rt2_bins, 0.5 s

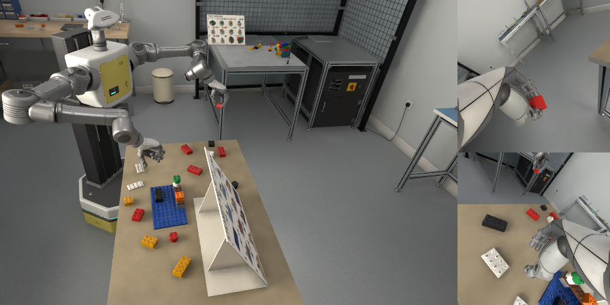R 553 -345 68, 0 -1 -100, 44 90 -1, 43, tips 14 21 134, 26 80 135, 7 80 135, -11 43 71. L 625 253 98, 0 0 -100, -92 -39 0, 25, tips 15 -29 133, 26 -70 135, 7 -70 135, -11 -47 60. Base. Camera 1192 -1178 884, -26 76 -59, 93 37 7

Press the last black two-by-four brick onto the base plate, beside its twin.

0 77 183 126 128 128 181 150 128 128 128 128 128 128 128 128 128 128 128 128 128 128 128 128 128 128 231 128 128 129 128 128 128 128 128 128 128 128 128 128 128 128
